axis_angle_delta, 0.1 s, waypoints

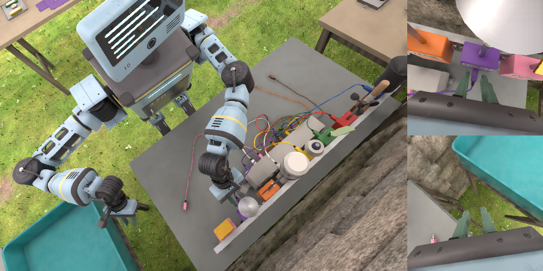R 453 -447 129, 38 -31 -87, -63 -78 0, 26. L 662 -63 191, 50 1 -87, 1 -100 -1, 26. Base. Camera 730 -118 972, -40 14 -90, 61 78 -16

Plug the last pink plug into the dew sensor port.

right position: 1.5 3.3 -1.3; rotation: 0.71 0.14 0.69 0.2
left position: -2.1 0.8 2.4; rotation: -0.10 -0.44 0.89 0.3
base: 0.0 0.0 0.0
